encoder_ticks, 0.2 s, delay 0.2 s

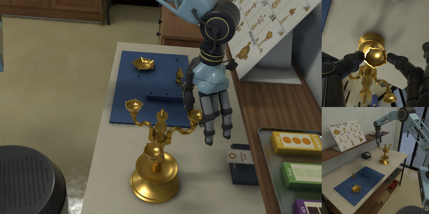R joints 39 48 -1 67 -2 68 39, 683 -540 283, -6 0 -100, 19 -98 -1, 43, tips 0 -34 176, 30 101 174, 0 32 178, -30 100 173. Torso joints 563. Camera 301 -1159 906, 31 70 -65, 94 -34 8
2497,2589,2035,2805,2030,2825,2496,43,0,-34,176,30,101,174,0,32,178,-30,100,173,563

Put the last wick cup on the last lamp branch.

2497,2588,2034,2810,2030,2821,2496,28,0,-29,175,30,100,174,0,24,176,-30,100,173,563
